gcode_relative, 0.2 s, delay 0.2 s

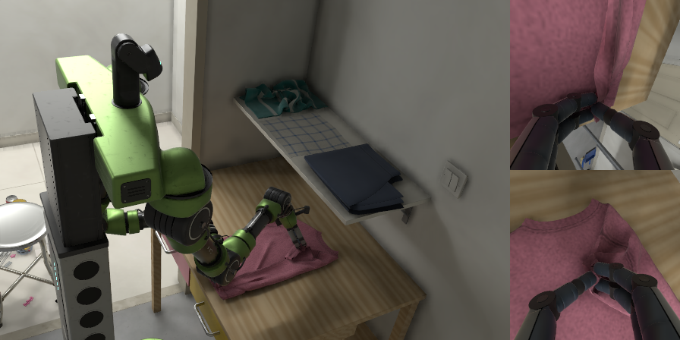R 650 31 782, 36 -42 -83, -39 -88 27, 0, tips 0 -6 142, 12 7 145, -12 6 144. L 312 -23 779, 0 -64 -77, 11 -76 64, 0, tips 0 4 141, 12 -6 144, -12 -7 144. Base. Camera -272 -1109 2104, 42 70 -58, 89 -45 10

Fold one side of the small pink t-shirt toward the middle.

T1 G91 G1 X-0.1 Y0.5 Z0.2 A0.0 B0.0 C0.0 S3.8
T1 M100 (thumb) 0.0 -12.6 4.4
T1 M100 (index) 0.0 10.9 3.3
T1 M100 (middle) 0.0 10.6 2.5
T2 G91 G1 X-0.3 Y1.2 Z0.7 A0.0 B0.0 C0.0 S3.4
T2 M100 (thumb) 0.0 12.8 4.6
T2 M100 (index) 0.0 -10.5 3.1
T2 M100 (middle) 0.0 -10.4 3.1
